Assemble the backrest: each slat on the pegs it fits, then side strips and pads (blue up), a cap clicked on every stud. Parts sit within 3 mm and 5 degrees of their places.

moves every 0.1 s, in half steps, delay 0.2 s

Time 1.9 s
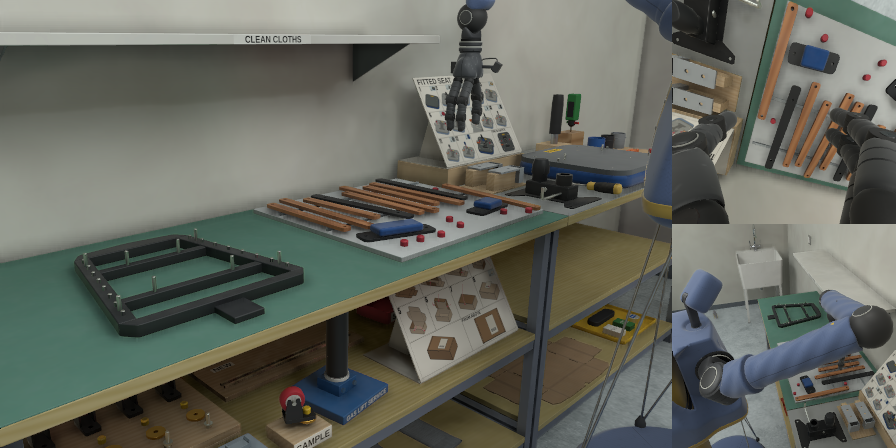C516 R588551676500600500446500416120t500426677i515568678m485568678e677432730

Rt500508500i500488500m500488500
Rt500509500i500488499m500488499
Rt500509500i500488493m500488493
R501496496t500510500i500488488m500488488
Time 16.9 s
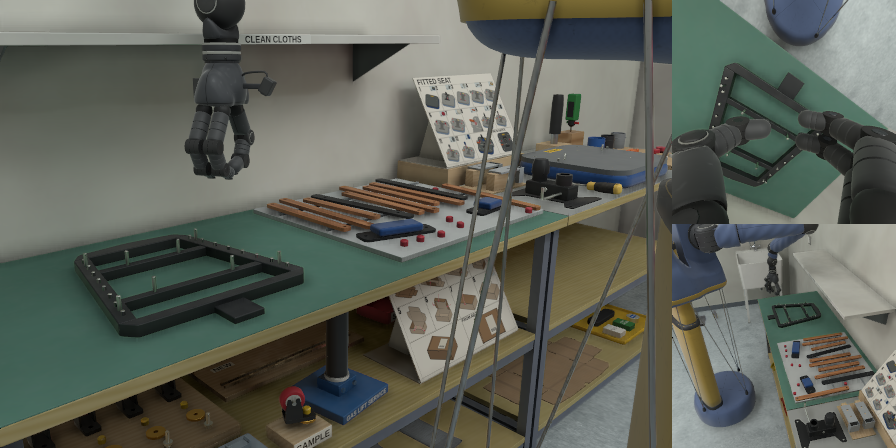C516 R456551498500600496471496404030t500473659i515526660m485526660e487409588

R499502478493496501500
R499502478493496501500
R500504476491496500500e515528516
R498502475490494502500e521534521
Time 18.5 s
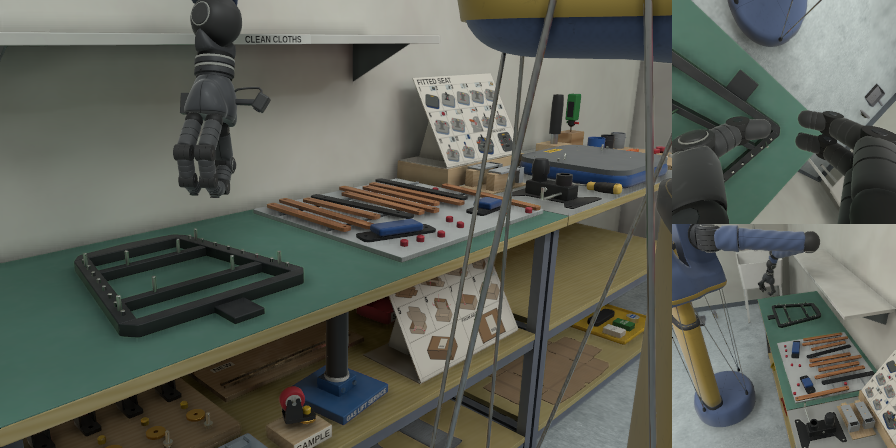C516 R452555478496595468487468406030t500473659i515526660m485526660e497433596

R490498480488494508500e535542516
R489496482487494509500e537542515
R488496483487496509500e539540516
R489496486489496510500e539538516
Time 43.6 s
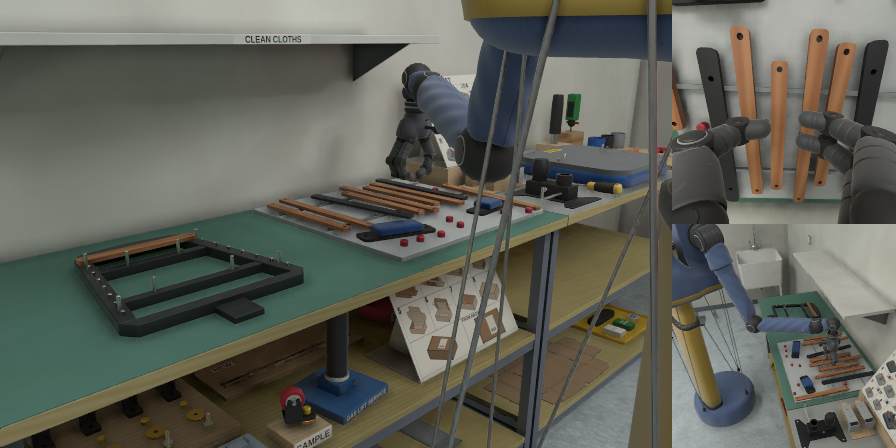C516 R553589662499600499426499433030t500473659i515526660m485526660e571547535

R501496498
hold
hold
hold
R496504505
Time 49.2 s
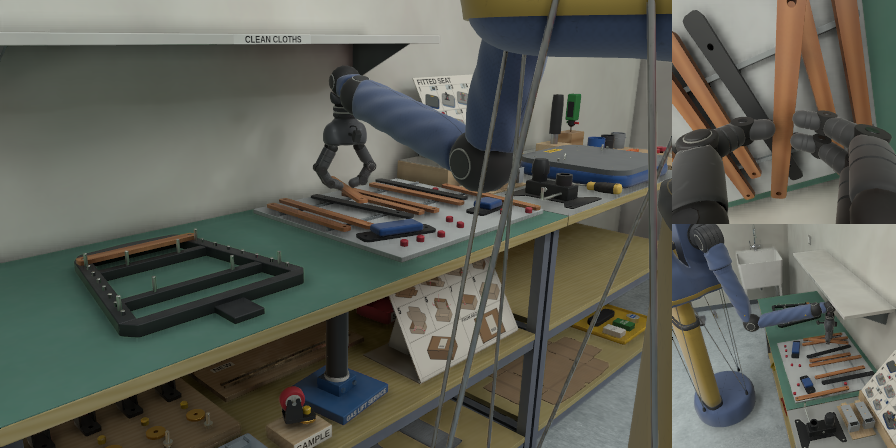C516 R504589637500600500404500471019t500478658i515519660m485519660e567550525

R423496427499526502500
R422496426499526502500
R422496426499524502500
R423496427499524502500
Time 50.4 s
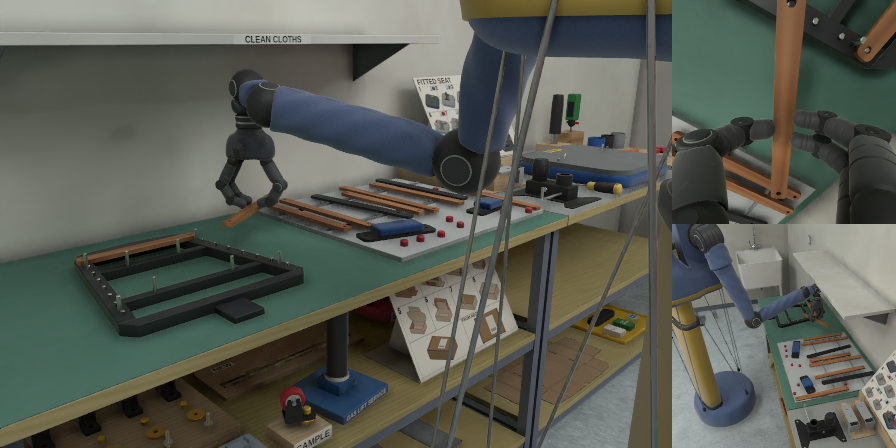C516 R451589589501600500405501530019t500478658i515519660m485519660e558550523

R423494427499524502500
R422496426499524502500
R422496426499526502500
R423496427499526502500
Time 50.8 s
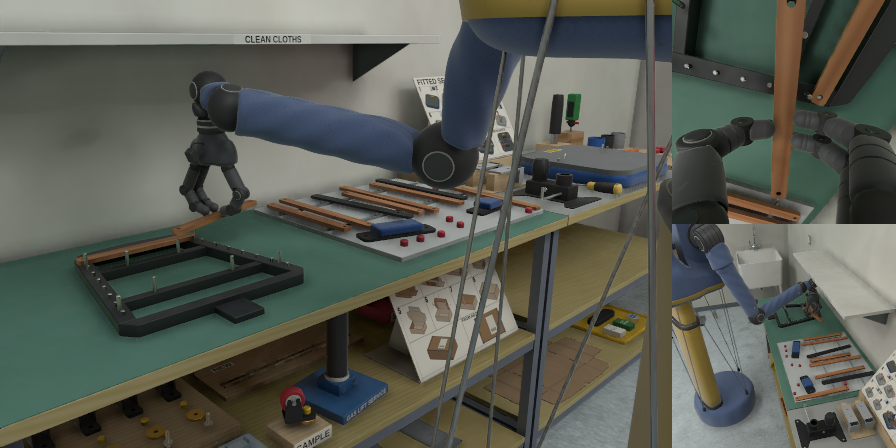C516 R434589574501600500412501548019t500478658i515519660m485519660e548547523

R428496432499524502500
R434496437499522502500
R446500449500518500500
R459506459500514500500
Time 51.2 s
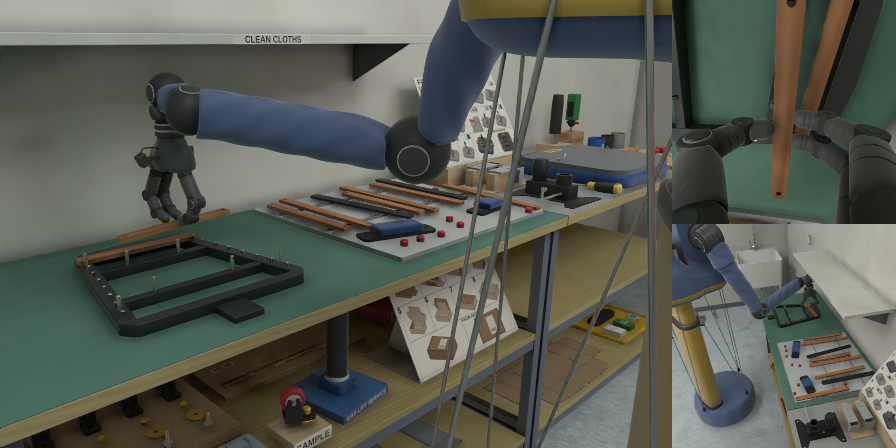C516 R417590558500600500424500564019t500478658i515519660m485519660e535544520

R473510472499508502500
R486510483499504502500
hold
R500498496
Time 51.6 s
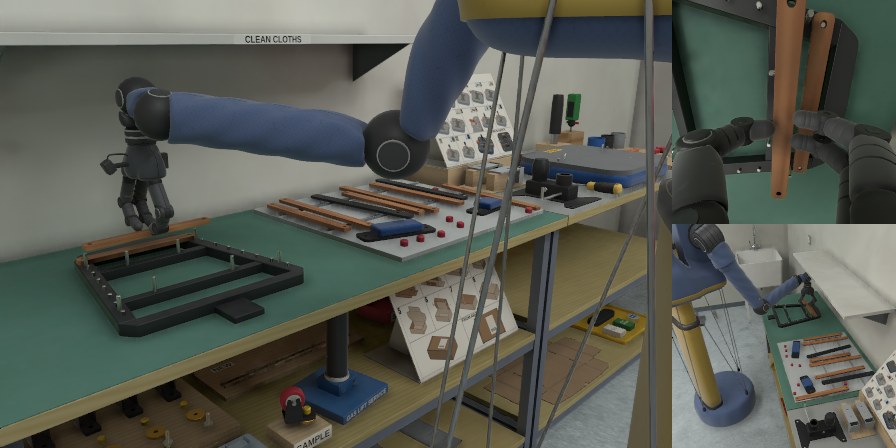C516 R407592549501600500431501572019t500478658i515519660m485519660e527542516

hold
R501496498
hold
hold
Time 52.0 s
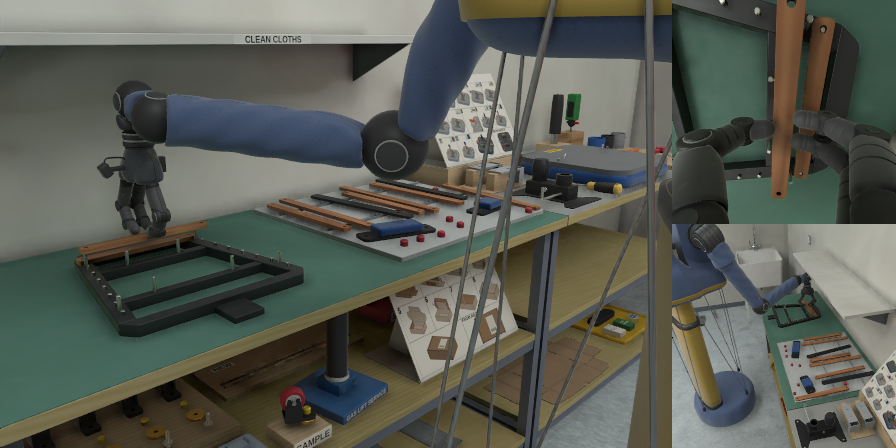C516 R406593548500600499432501573019t500478658i515519660m485519660e526542515

R501508498
R501520498502500501500
R503522497
R503520499
R501516498501500503500
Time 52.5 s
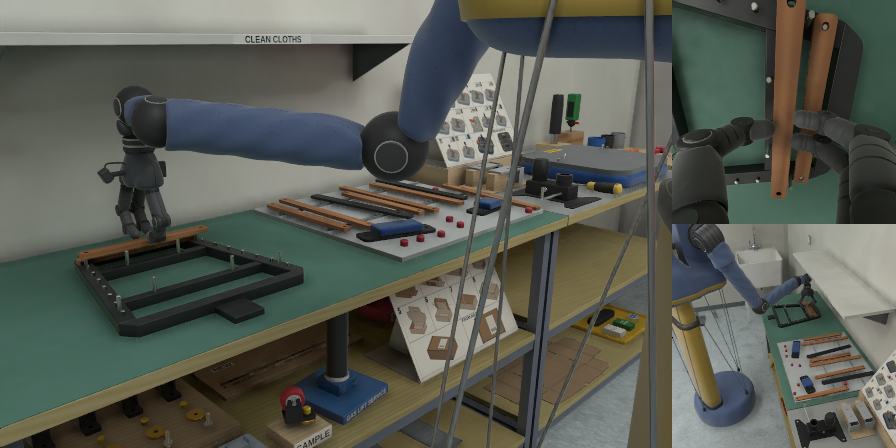C516 R406596548500600500432500573019t500478658i515519660m485519660e526542513

R501512498
R501510498
R501508498
R501506498
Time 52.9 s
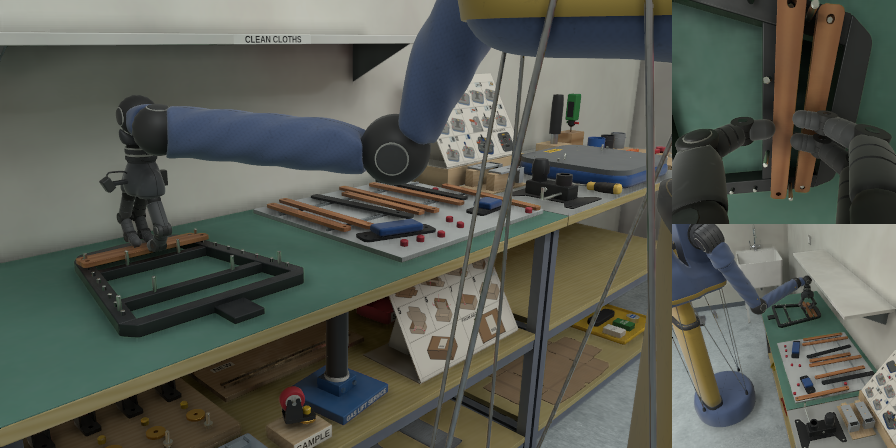C516 R406600549499600500432499573019t500478658i515519660m485519660e526543510

hold
hold
hold
hold
Rt500503499i500499500m500499500
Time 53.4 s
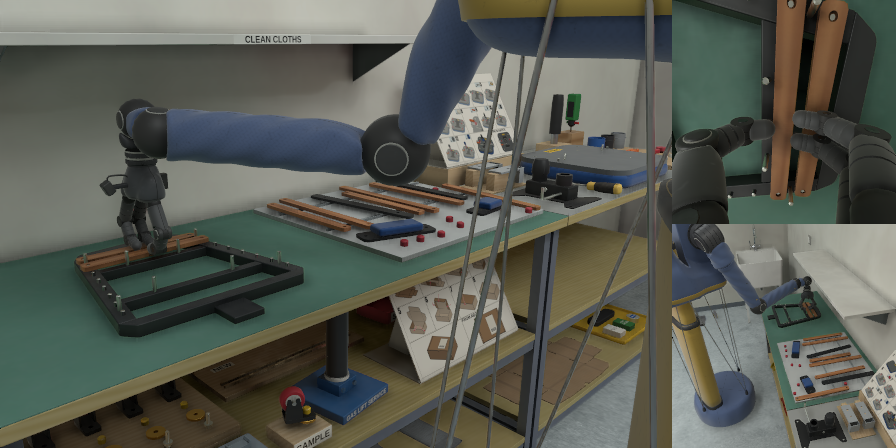C516 R406601549499600500432499573019t500478659i515519660m485519660e526543509

Rt500501500i500499500m500499500
Rt500498500i500502500m500502500
Rt500497500i500503500m500503500
hold
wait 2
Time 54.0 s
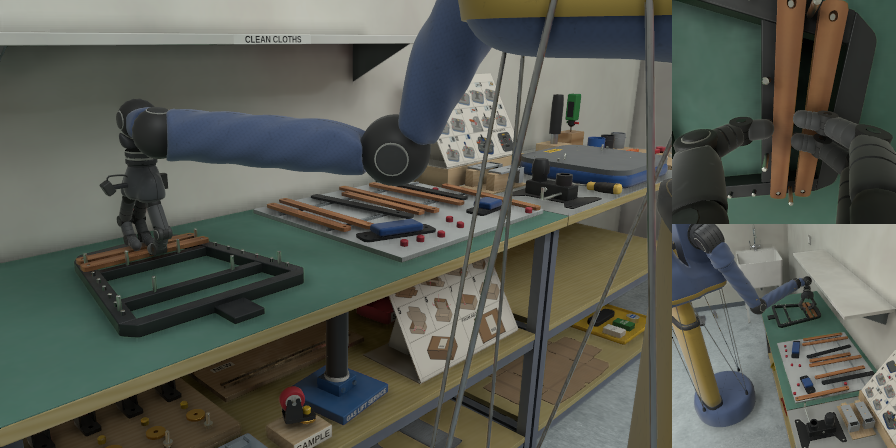C516 R406601549499600500432499573022t500476659i515520659m485520659e526543509

Rm500502501
R503488499i500502501
R503474499
R508456502500498500500i500501500m500501500
R520442509500494500500
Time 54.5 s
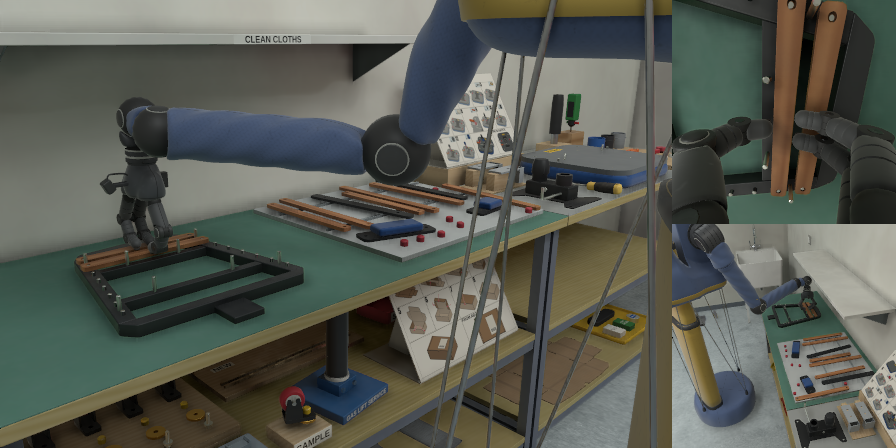C516 R406600549499600500432499573025t500475659i515522660m485522660e526543510

R541448526500488500500e526500543
R563466540498480499500e543508535
R579480554499474497500e556516521
R586490557499472497500e562518513
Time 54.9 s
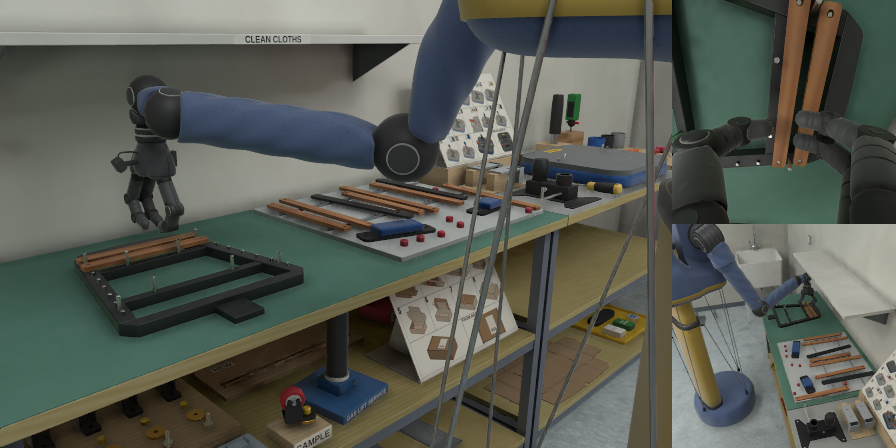C516 R412590553499600501427498568025t500475659i515523660m485523660e531543518

R588496558500470500500e563516507
R588498558500470500500
R590498559501472498500
R590498559501472498500
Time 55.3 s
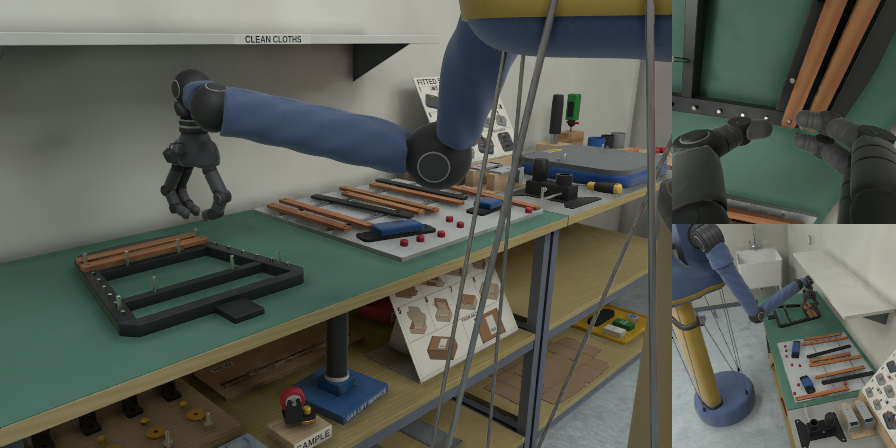C516 R431588566499600500413499550025t500475659i515523660m485523660e546547521

R588498558501470498500
R588498558503470499500
R588498558503472499500
R588498558501472498500
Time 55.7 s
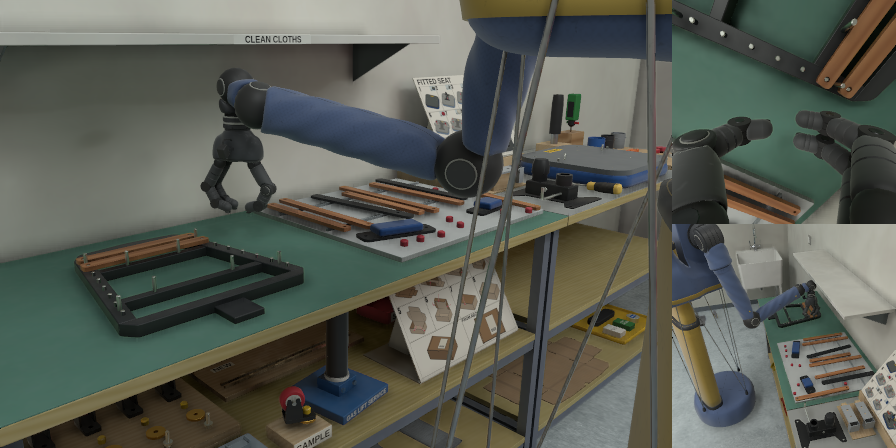C516 R451588579499600499404499529025t500475659i515523660m485523660e559551520

R588498558501470498500
R588498558501470498500
R588496558503472499500e531504499
R588496558503472499500
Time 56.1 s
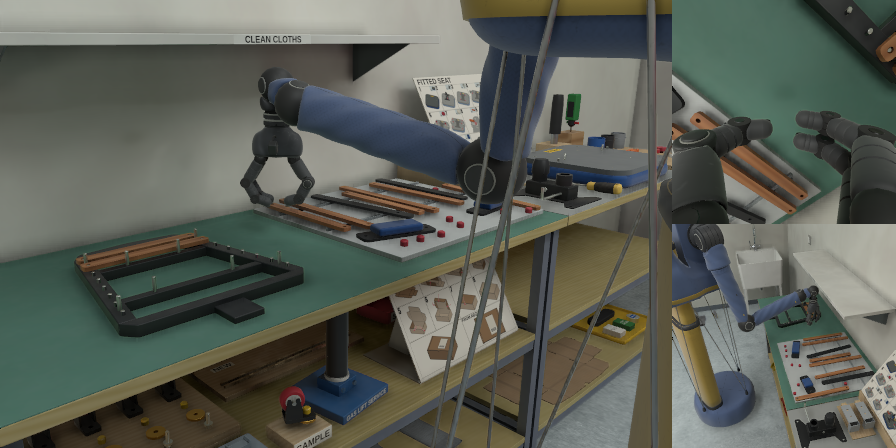C516 R470588593499600499400499507025t500475659i515523660m485523660e569553516

R588496558501470498500
R587498555501470498500
R587498555503472499500
R588498558503472499500
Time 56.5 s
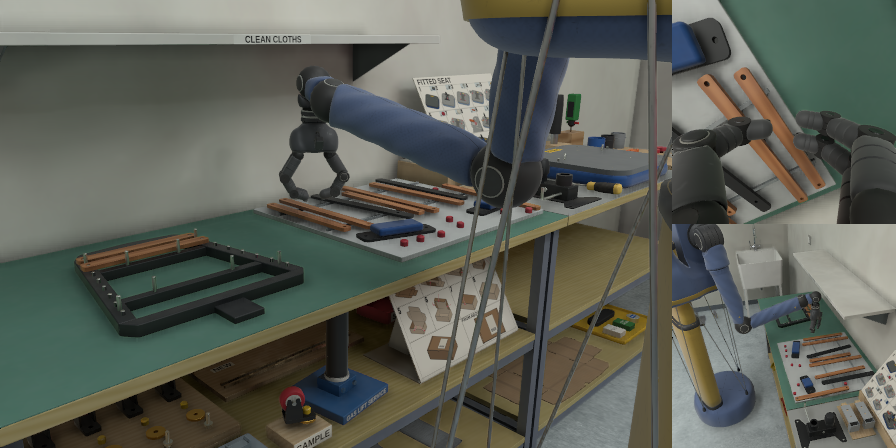C516 R490588606499600499401499484025t500475659i515523660m485523660e574554514

R587496560501472498500
R587496560502470496500
R586496557503470497500
R588496558503472499500
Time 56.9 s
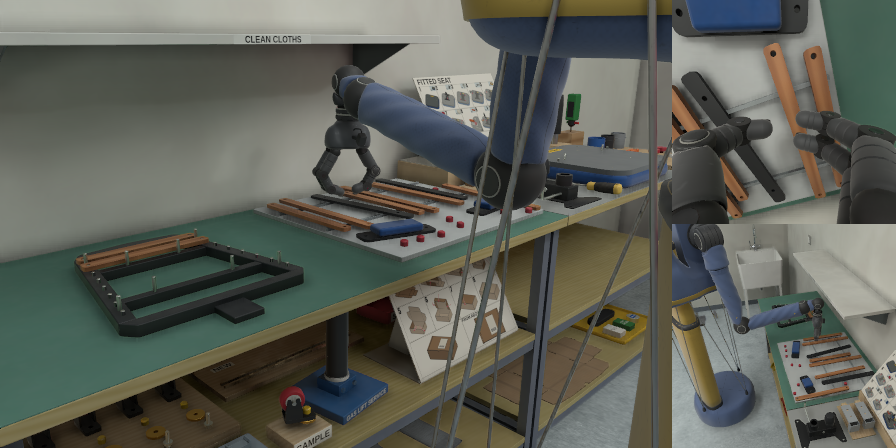C516 R509588620499600499407499463025t500475659i515523660m485523660e576554512

R584496556501472498500e503494523
R580496552501474498500e504494528
R569498545501478498500
R556496537503482499500
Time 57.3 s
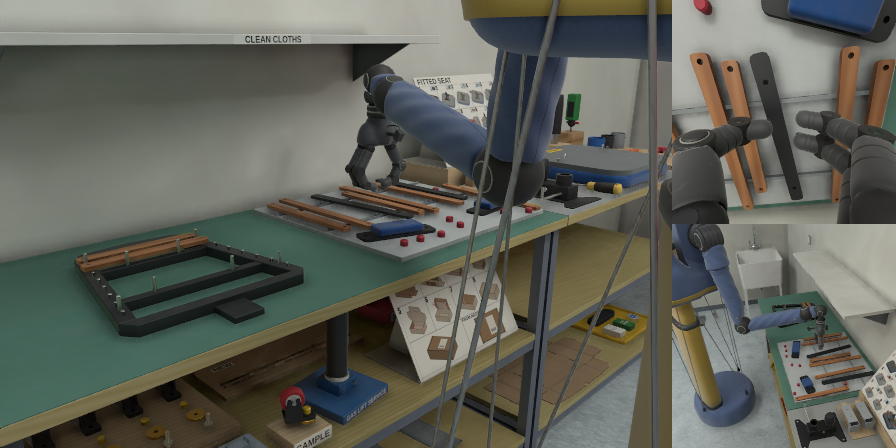C516 R528588633499600499418499443025t500475659i515523660m485523660e575554514

R542494528503486499500
R529496518501490498500
R516496509501494498500
hold
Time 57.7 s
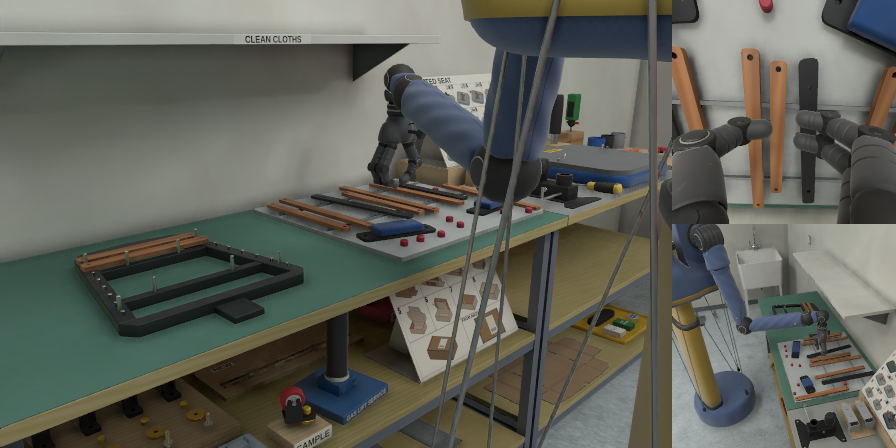C516 R540588641499600499426499433025t500475659i515523660m485523660e575553518

R503496499
hold
hold
hold
R494502504t500506500i500495500m500495500
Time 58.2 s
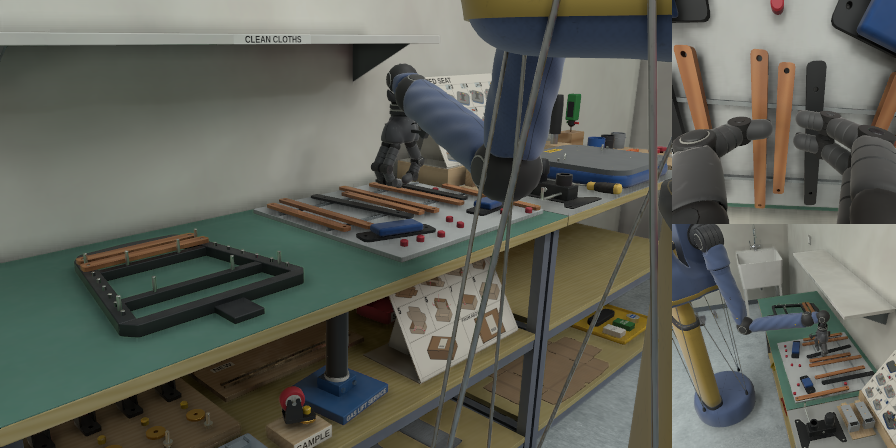C516 R541588642500600500427500431025t500475659i515523660m485523660e576553519

R489508510
R482514520
R477520527t500503500i500495500m500495500
R471522530t500503500i500495500m500495500
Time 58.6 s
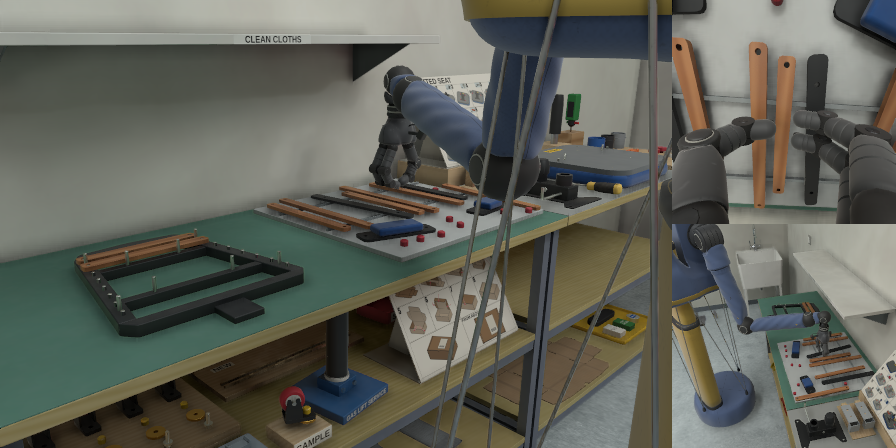C516 R538591644500600499427500431016t500480659i515518660m485518660e574552522

R469524530t500503500m500495500
R472522527502502501500t500504500i500497500
R482520520t500500499i500499500m500499500
R491518511t500502498i500498499m500498499
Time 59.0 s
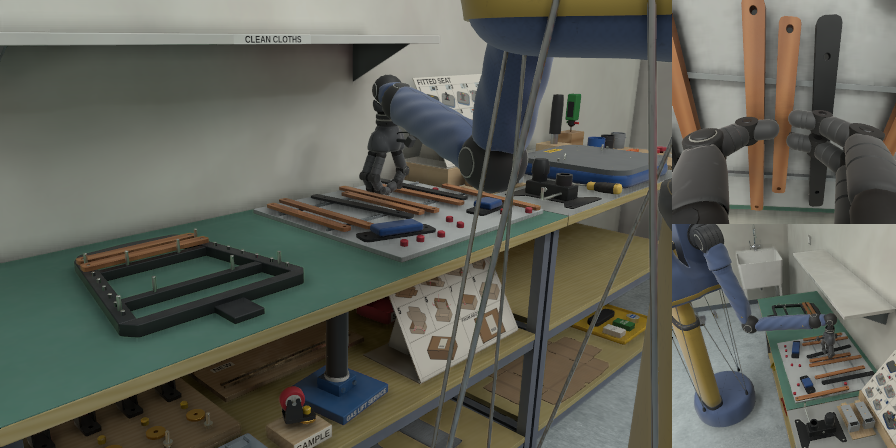C516 R532596651500600499427500431008t500483659i515514660m485514660e572550527

R497516503t500500499i500499500m500499500
R498514499t500502499m500498499
R499510497t500503499i500498499m500498499
R496504494t500500501i500500501m500500501
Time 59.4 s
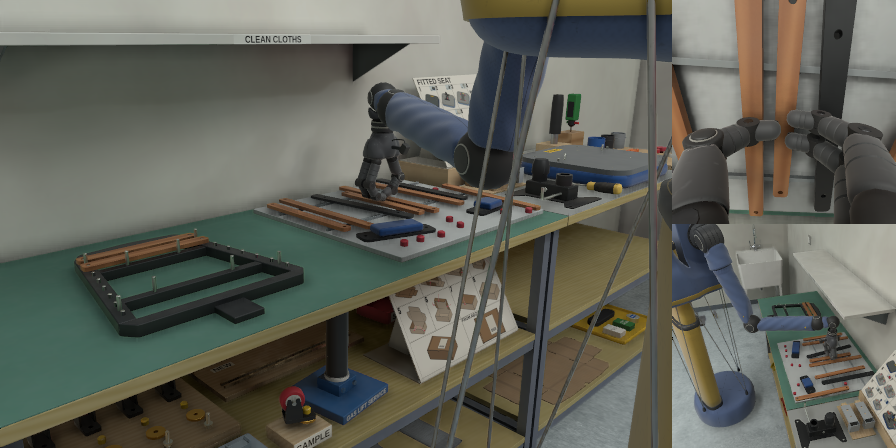C516 R530601653500600499427500432005t500485658i515512659m485512659e570549529

R492500490t500501500i500499500m500499500
R491500487t500500502i500502502m500502502
R492500488m500503502
R495490491i500503502
